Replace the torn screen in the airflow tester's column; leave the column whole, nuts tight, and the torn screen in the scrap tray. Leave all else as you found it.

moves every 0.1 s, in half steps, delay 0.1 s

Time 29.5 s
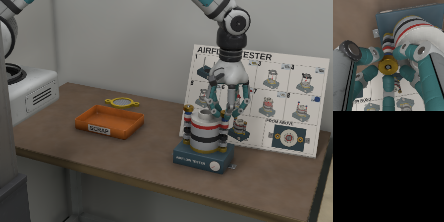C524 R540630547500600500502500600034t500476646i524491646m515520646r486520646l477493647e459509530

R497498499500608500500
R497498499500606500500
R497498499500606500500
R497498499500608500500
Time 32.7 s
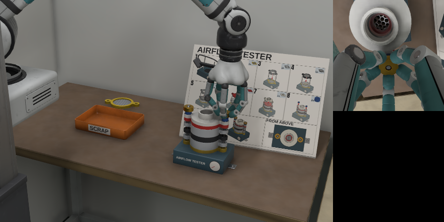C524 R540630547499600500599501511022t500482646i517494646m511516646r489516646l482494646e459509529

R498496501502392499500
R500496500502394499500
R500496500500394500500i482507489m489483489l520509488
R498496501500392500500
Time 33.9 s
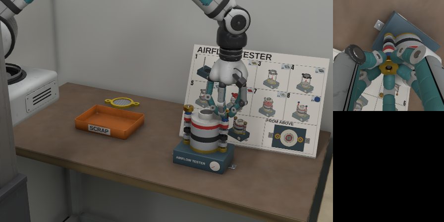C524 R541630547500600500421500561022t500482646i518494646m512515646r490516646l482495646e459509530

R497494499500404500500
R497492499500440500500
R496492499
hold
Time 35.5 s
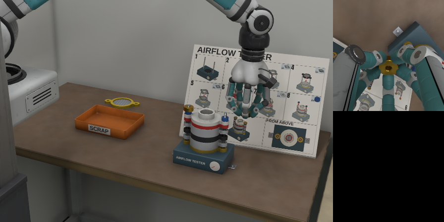C524 R556631546499600500421499561022t500482646i518494646m511516646r488515646l482495647e468520529

R554580495499572498500
R543588495499556498500
R526592497499536498500
R514592497499520498500
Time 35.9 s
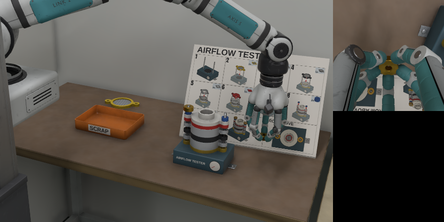C524 R569649545499600500463500593022t500482646i518494646m511516646r488515646l482495647e479541530

R504574499501510497500i482507489r511483488l520510487
R499554498
R497534499
R497520499t500510495i486506492m492486492r508487492l516507491
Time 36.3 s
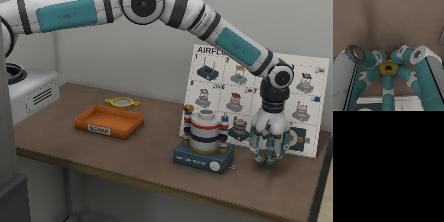C524 R571665545500600500472500596022t500482646i518494646m511516646r489516646l482495647e483554530

R498508501t500503499i495502498m497495498r503495498l506502498
R498502501t500499500i501500500m500501500r499500500l500499500
Rr499500500l499500500
Rt500499499i500500499m500501499r499500499l498500500
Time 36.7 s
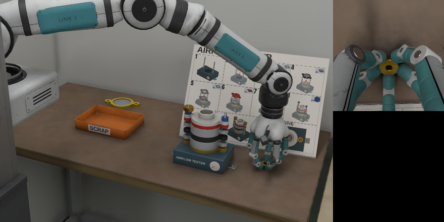C524 R571668545500600500472500596024t500481646i519494646m512516647r489517646l482494647e483556530

Ri500500499r499500499
Rt500497499i502500499m501502499r498502499l496499500
Rt500493500i507498500m504506500r495506500l490497500
Rt500493501i508497500m505507500r495506501l488496501
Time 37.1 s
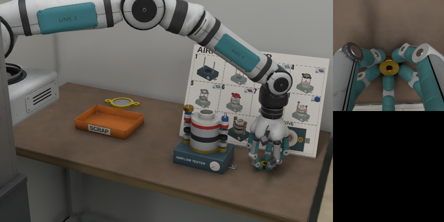C524 R571669545500600500472500596028t500478645i521493646m513518646r487518645l480494646e483556530

Rt500494501i506498501m505508501r497504501l488496501
R497496499t500496501r498502501l491497501
R497484499t500497501m501501501r499502501
R496464499t500500501i500500501r500500501l498499501
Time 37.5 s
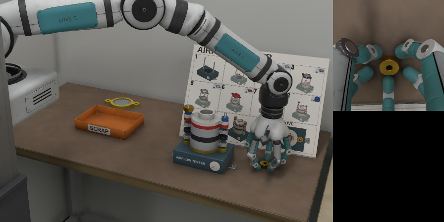C524 R571668545500600500472500596043t500471646i527491646m518526646r483523646l469490646e483556530

R492434503500510500500i499500500m498497500r501499500l504501500
R487416511500524500500t500502500m498497500
R477418523500548500500l505502500
R464432536500572500500l504501500
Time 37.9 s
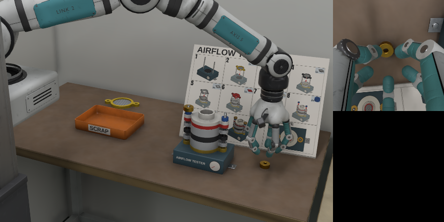C524 R570655547500600500484500599040t500472647i527491646m517523647r484522647l471491647e481547531

R457448546500586500500
R456458548500592500500
R455464546501594502500
R454462544501596502500
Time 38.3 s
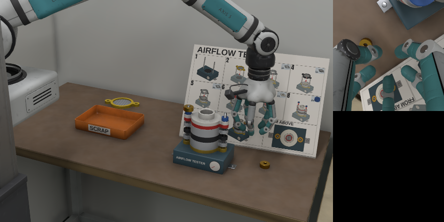C524 R561644556501600500546500589039t500472647i527491646m516522647r484522647l474491647e475533535

R451462541501598502500
R450460538500598500500
R449460529500600500500
R446460520500600500500
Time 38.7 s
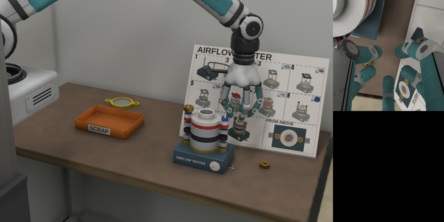C524 R551637565501600500593500537039t500473647i527491646m516522647r484522647l474491647e468523538

R443462508501600502500
R441460500501600502500
R439460490500600500500
R436460483500600500500
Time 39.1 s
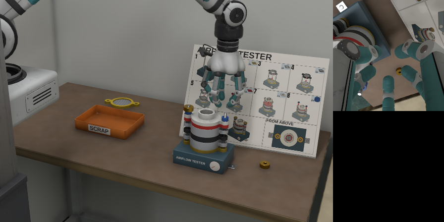C524 R539629567500600500593500464039t500473647i527491646m516522647r484522647l474491647e459513538

R436462477500600500500
R435462475500600500500
R437464474501598502500
R439468473501594502500
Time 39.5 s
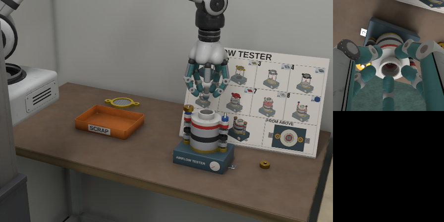C524 R526621562500600500545500411039t500473647i527491646m516522647r484522647l474491647e448501535

R449492478500578500500
R460518485500558500500
R476542492501536502500
R490556495500518500500
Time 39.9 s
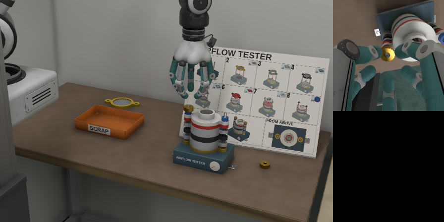C524 R516621558500600500495500400039t500473647i527491646m516522647r484522647l474491647e440496532

R497552497
R499536498t500501500m499499500r501499500l501500500
R497518499t500505500i496502500m497496500r503496500l504501500
R497506499500500500500t500505500l505502500
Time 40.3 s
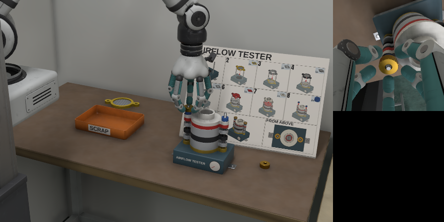C524 R516631558500600500490500400038t500473647i527491646m516522647r484522647l474491647e445499533

Rt500505500i496502500m497496500r503496500l505502500
Rt500505500i495501500m497495500r503496500l505502500
Rt500505500i495501500m497495500r503496500l505502500
Rt500505500i495501500m497495500r503496500l505502500
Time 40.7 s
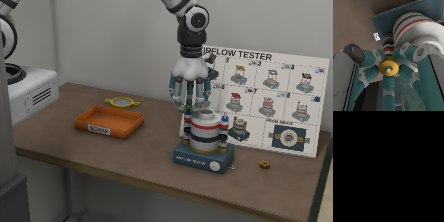C524 R516632558500600500490500400026t500480647i522493647m513517647r487517647l480493647e445499533

Rt500501499i495502500m500500499r500500499l501500499
Rt500503499i498501499m497496498r502497498l504501498
Rt500510495i489504494m491488492r508489493l513504493
Rt500516492i482506488m486481487r513482488l521507488
R499498498500498500500t500513493i484505490m488483489r512484490l518506490
R499498498500482500500t500513493i485505491r511485490
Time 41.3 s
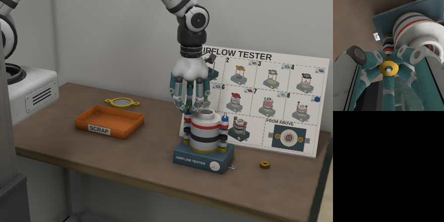C524 R516632558500600500490500400022t500482647i518494646m511516647r489516647l482494647e445499533

R499498498500460500500l517507490
R497498499500444500500t500514492i483506490m489481488r513483489l519509489
R497498499500436500500t500516491i481505489m489478486r516483487l521511487
R497498499500420500500t500518489i478503487m489476484r519482485l523512484
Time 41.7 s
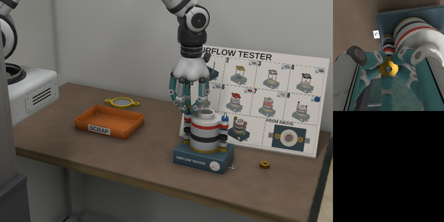C524 R516632558500600500515500401022t500482647i518497646m509517647r486514647l482492647e446499533

R499496498500404500500i477500487m490475484r520485485l520515485
R499496498500396500500i476496487m493473484r523487486l518518486
R499496498502394499500t500517490i476492487m496472485r525490486l516522486
R499496498502392499500
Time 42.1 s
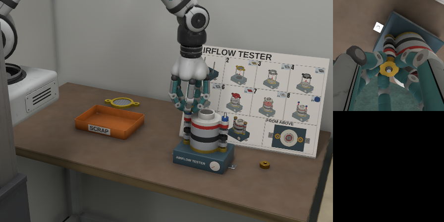C524 R515632558500600500572500431021t500483646i519502645m505519646r484510646l486489646e446499533

R500496500500392500500i475495486r524488485l517520486
R501498502500394500500m487476484r519486486l518512487
R501498504500394500500i474502485m483478483r516484486l518505488
R499496503500394500500i480511487m479482484r508479487l519494490
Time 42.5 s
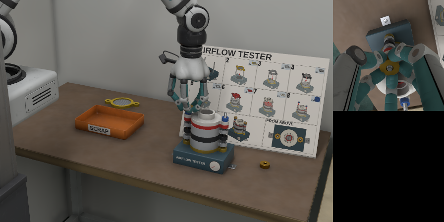C524 R516632557500600500600500502022t500482646i515487645m517511647r496518646l484505644e446499533

R499496504500394500500i482515488m478484484l519492491
R497496503500394500500i482516487m478484484r507478487l520491490
R496496501500394500500
R496496501500396500500t500519489i481515486l523494487
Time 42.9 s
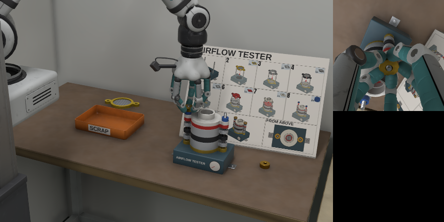C524 R516632558500600500570500572021t500481647i516489646m514513647r492516646l482500646e446499533

R498498501500396500500
R497498499502394499500i481514487r514482486l525497486
R497496499502394499500
R500496500500394500500
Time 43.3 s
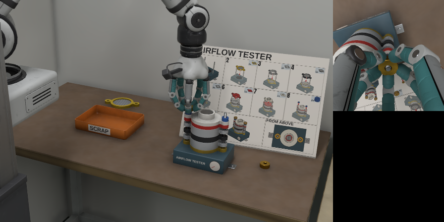C524 R516632558500600500500500600021t500481647i517491646m511515647r489514646l482497646e445499533

R500498500500394500500i481514487m485480485l526496486
R498496501500394500500
R500496500500396500500
R500498500500396500500i481514486l526495486
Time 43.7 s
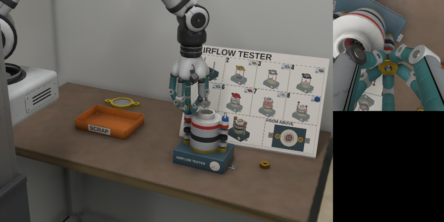C524 R516631558500600500430500571021t500481647i517492646m511515647r489514646l482496646e445499533

R500496500500394500500
R500496500500396500500
R500498500500426500500
R498496501500466500500m486478484
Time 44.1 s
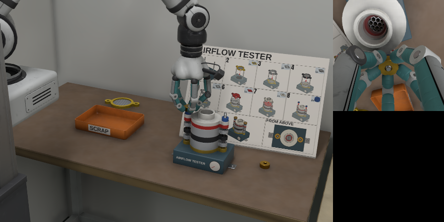C524 R516631558500600500400500502021t500481647i517493646m510516647r488514646l482495646e445499533

hold
hold
Rt500517490i481509488m487480486r515484487l522502487
Rt500508496i492506495m494491495r507493495l511500495
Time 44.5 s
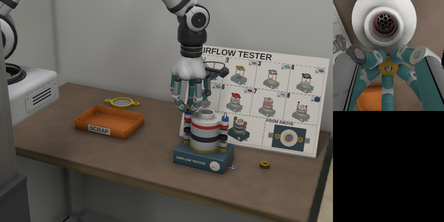C524 R516631558500600500401500487021t500481647i517494646m511516647r488514646l482494646e445499533

R498494501t500499500i500501500m499500500r500500501l501500500
Ri501501500m500501500r499500500l500499500
Ri501500500l500499500
Rt500500499m500500499r500500499l500499499
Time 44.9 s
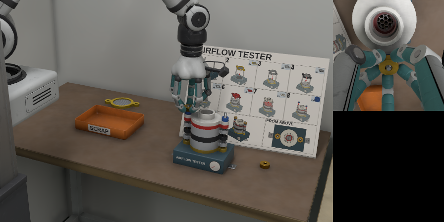C524 R516631558500600500401500487025t500479647i519492647m512517648r487515648l481495647e445499533

R499498498t500499499i501500499m500501499r499501499l498498499
Rt500495499i504500499m503504499r497505499l495497499
Ri505500499m503504499r497505499l496498500
Rt500497500i504500500m502502499r499504500
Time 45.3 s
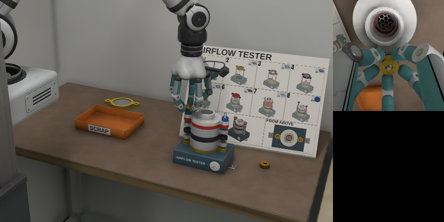C524 R516631558500600500401500487031t500476646i522492646m513520647r486518646l478492646e445499533

R497498499502524499500i501500501m501500500
R497498499502566499500
R497498499500596500500
R497498499498606501500
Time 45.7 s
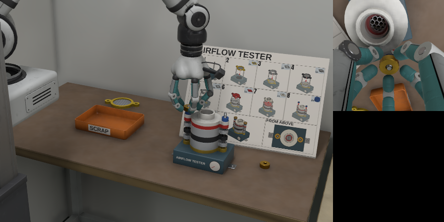C524 R516631558500600500402500519035t500475646i524492647m515521647r485521646l477492646e445499533

R497496499500608500500
R499496498500608500500
R499498498500608500500
R497500499500608500500l499501500
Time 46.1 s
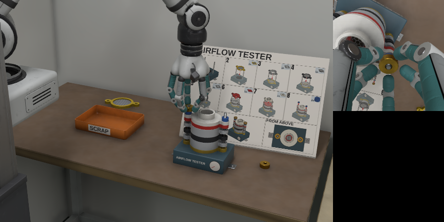C524 R516631558500600500444500583035t500475646i524492647m515520647r485521646l477492646e445499533

R497498499500610500500
R497498499500608500500
R499498498500608500500
R500498500500608500500
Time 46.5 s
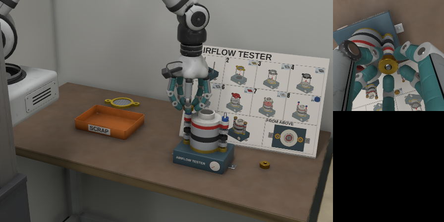C524 R516631558500600500521500598035t500475646i524492647m515520647r485521646l476493646e445499533

R500498500500608500500
R497498499500608500500
R497498499500608500500
R497498499500608500500
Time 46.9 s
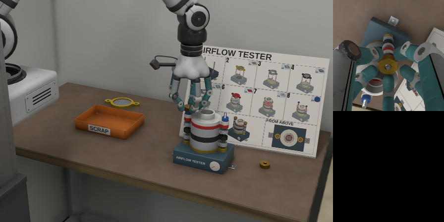C524 R516631558500600500585500553035t500475646i524492647m515520647r485521646l476493646e445499533

R497498499500608500500
R499498498500608500500
R499498498500608500500
R497498499500608500500
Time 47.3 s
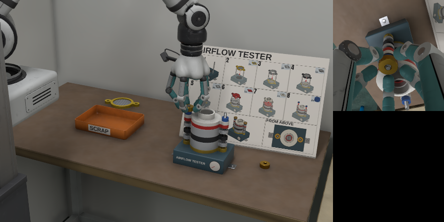C524 R516631558500600500597500477035t500475646i524492647m515520647r485521646l476493646e445499533

R497498499500608500500
R497498499500608500500
R499498498499608498500
R499498498499608498500
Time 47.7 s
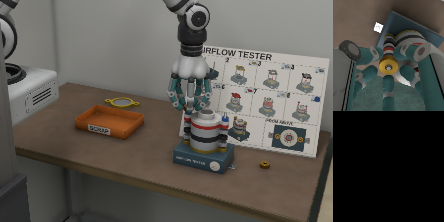C524 R516631558500600500552500414035t500475646i524492647m515520647r485521646l476493646e445499533

R498498501500608500500
R497500499500608500500
R499500498500608500500
R499500498500608500500t500502500i497501500m498498500r501498500l502500500
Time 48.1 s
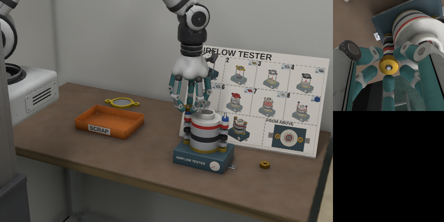C524 R516631558500600500475500403035t500475646i524492647m515520647r485521646l476493646e445499533

R497500499500610500500t500504500i495502500m497496500r503496500l505501500
R497500499499588498500t500504500m497496500
R497500499499510498500t500504500i495502500m497495500r503496500l505501500
R498498501500434500500t500504500i495502500m497495500r503496500l505502500
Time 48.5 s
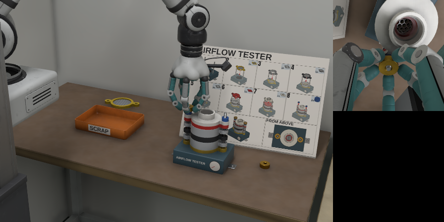C524 R516631558500600500421500439027t500478646i520494647m513517647r487518647l480493647e445499533

R498498501500398500500t500502500i499500499m500499499r503496500l502501500
R497500499500392500500t500504497i491501495m495493495r505494496l507503496
R497500499500392500500t500510494i483504490m490486490r510488491l514505491
R499498498500392500500t500514492i477506486m486481486r513483486l520507487
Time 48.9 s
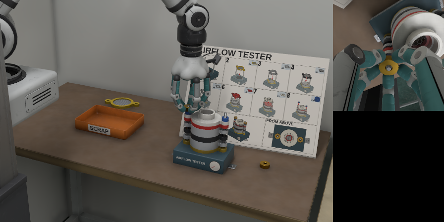C524 R516631558500600500481500402024t500480646i519495647m512516647r488516647l482494647e445499533

R500498500500392500500r513484488
R500496500500392500500i479505487m488483488
R498496501501392502500r514486488
R498496501501390502500
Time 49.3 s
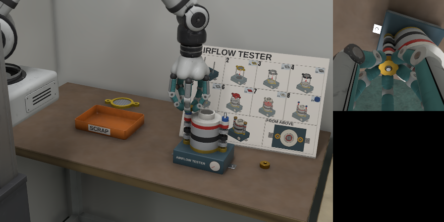C524 R516631558500600499557499418022t500481646i518496646m511516646r488514646l483493646e445499533

R500496500502390499500i479504488l518508488
R498496501502392499500
R498496501500392500500
R500496500500392500500
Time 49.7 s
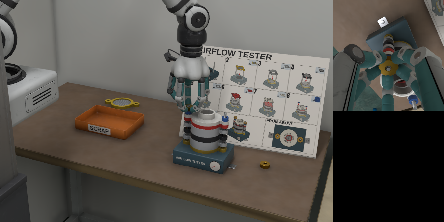C524 R516631558500600500599500483022t500481646i518495646m511515646r488515646l482494646e445499533

R500496500500392500500
R498496501500392500500
R498496501500392500500
R498496501500392500500
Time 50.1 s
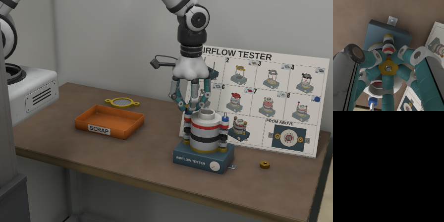C524 R516631558500600500581500559022t500481646i518495646m511515646r488515646l482494646e445499533

R498496501500392500500i479504487r515486488
R498496501502392499500
R498496501502392499500
R498496501500392500500
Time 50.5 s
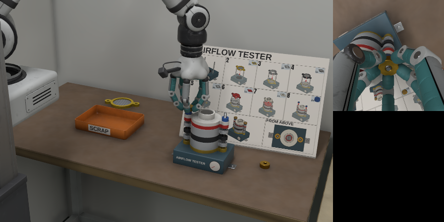C524 R516631558500600500515500599022t500481646i518495646m511515646r489515646l482494646e445499533

R498496501500390500500
R498496501500390500500
R497496499500392500500
R497496499502392499500
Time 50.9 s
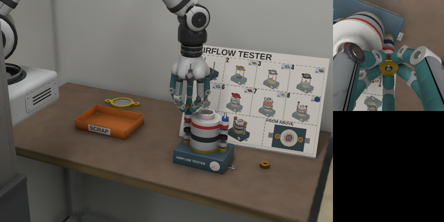C524 R516631558499600500439500579022t500481646i518495646m512515646r489515646l482494646e445499533

R498496501502392499500t500511494i482503490m489486491r512488491l516505491
R498496501500392500500t500505498i492501497m495494497r505495497l507502497
R497496499500394500500t500499500i499500500m499500500r499500500l499500500
R497496499502424499500i500500499m500500499
